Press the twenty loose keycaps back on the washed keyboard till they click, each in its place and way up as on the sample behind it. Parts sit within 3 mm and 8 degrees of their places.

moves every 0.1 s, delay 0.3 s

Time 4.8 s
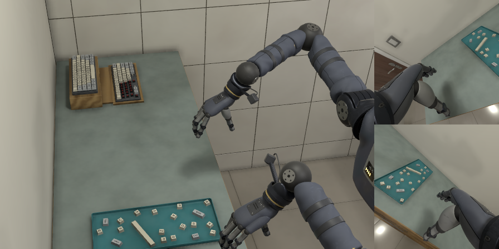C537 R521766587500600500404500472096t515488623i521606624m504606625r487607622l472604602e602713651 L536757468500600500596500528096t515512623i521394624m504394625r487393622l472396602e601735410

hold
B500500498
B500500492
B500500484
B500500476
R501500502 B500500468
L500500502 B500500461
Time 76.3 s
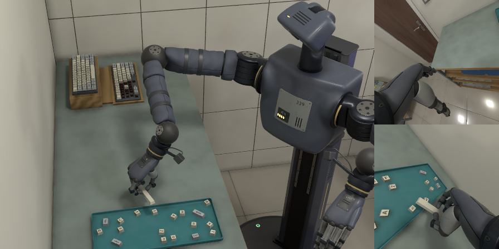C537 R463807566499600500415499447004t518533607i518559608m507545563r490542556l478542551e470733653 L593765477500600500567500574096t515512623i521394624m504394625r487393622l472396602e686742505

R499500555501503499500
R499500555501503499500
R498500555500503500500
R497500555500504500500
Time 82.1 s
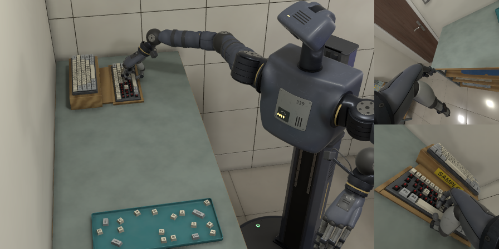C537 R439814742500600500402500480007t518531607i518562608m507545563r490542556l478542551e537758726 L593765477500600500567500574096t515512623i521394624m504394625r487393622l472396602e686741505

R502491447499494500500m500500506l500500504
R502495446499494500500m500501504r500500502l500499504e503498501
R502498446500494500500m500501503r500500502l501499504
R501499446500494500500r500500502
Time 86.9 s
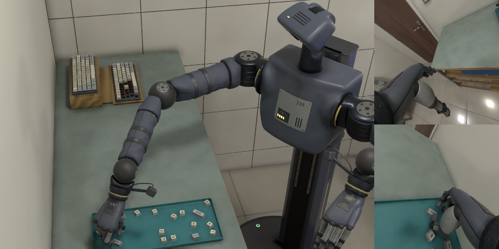C537 R444817514500600500455500411009t518530607i518564608m507544574r490540566l479539559e478747610 L593765477500600500567500574096t515512623i521394624m504394625r487393622l472396602e686742505

R500506501
R499503501
hold
R500500500
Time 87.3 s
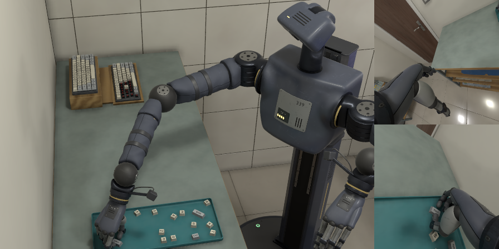C537 R444820514500600500455500411009t518530607i518564608m507544574r490540566l479539559e478749610 L593765477500600500567500574096t515512623i521394624m504394625r487393622l472396602e686742505

hold
Rt500505500i501495500
hold
Ri500495500
Rt500500499i500499500
Ri500497498r500500499
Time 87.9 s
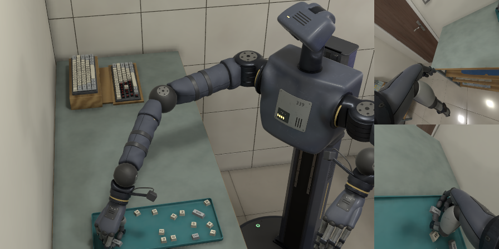C537 R444820514500600500455500411005t518532607i518561608m507544574r490540566l479539559e478750610 L593765477500600500567500574096t515512623i521394624m504394625r487393622l472396602e686742505

Rt501503498i501495497m500500497r500500497l500500498
Rt501505497i501494496
Rm500500497r500500497l501500497
Rt500506497i501493497m500500497r500500497
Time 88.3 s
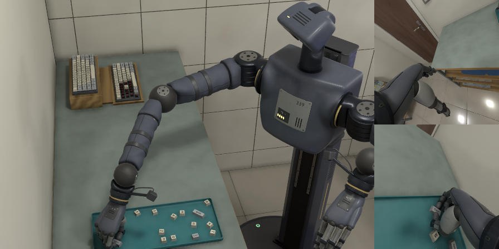C537 R444820514500600500455500411004t518533606i518559608m507544573r490540565l479539559e478750610 L593765477500600500567500574096t515512623i521394624m504394625r487393622l472396602e686742505

Rm500500497r500500497l501501498
Rm500500497r500500497l500500498
Rm500500497r500500497l500500498
hold
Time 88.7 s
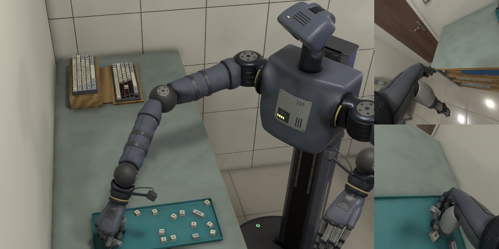C537 R444820514500600500455500411004t518533606i518559608m507544569r490540562l479539556e478750610 L593765477500600500567500574096t515512623i521394624m504394625r487393622l472396602e686742505

R500495501m500500497r500501498l500501498
R500487503
R498481513500501500500
R496479529500503500500m500501498r499501499l500501499e486478531
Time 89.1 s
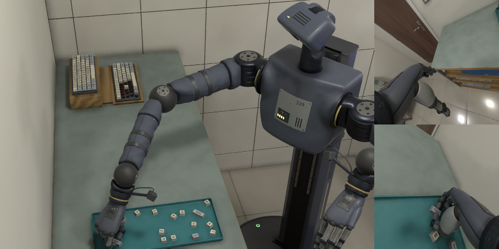C537 R444820514500600500455500411004t518533607i518559608m507544566r491540559l479539553e478749610 L593765477500600500567500574096t515512623i521394624m504394625r487393622l472396602e686742505

R494480542500505500500
R494482548500506499500
R493488551500507499500r500501499l500501499
R492492551500507500500
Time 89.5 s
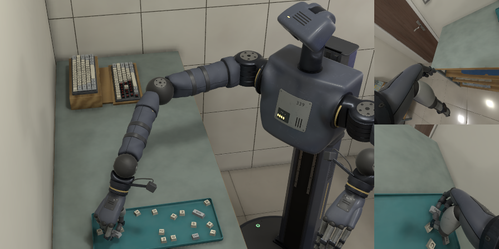C537 R443812523499600500452500412004t518533607i518559608m507545563r490541557l479541552e473741622 L593765477500600500567500574096t515512623i521394624m504394625r487393622l472396602e686741505

R493496552501506500500e497491549
R493499553501506499500
R493499552500507499500
R492500552500507500500
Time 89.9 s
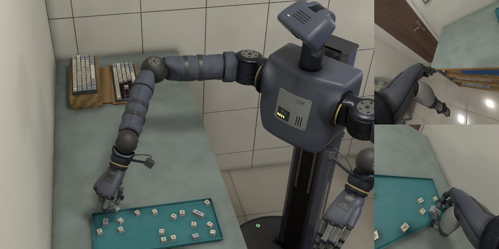C537 R440807545499600500444499417004t518533607i518559608m507545563r490542556l478542551e470736644 L593766477500600500567500574096t515512623i521394624m504394625r487393622l472396602e686741505

R492500552501506500500
R493500552501506499500
R493500552500507500500
R494500553500507500500
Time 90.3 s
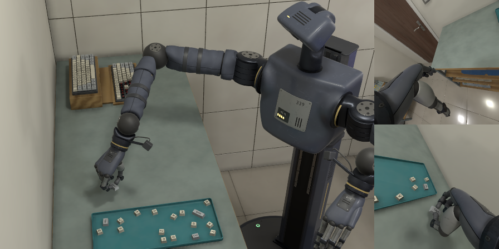C537 R437807569500600500436499424004t518533607i518559608m507545563r490542556l478542551e472737666 L593765477500600500567500574096t515512623i521394624m504394625r487393622l472396602e686742505

R495500553501506500500
R495500552501506500500
R496500552500507499500
R496500552500507499500
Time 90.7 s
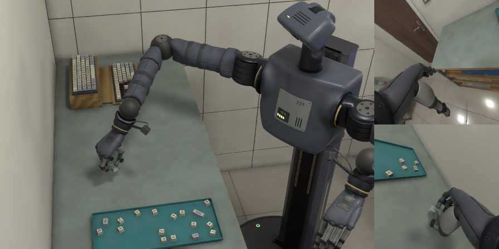C537 R434807592500600500428500431004t518533607i518559608m507545563r490542556l478542551e479740685 L593765477500600500567500574096t515512623i521394624m504394625r487393622l472396602e686742505

R497500553500506500500
R498500553500506500500
R499500552500507500500e532510530
R500501552501507500500e532514526
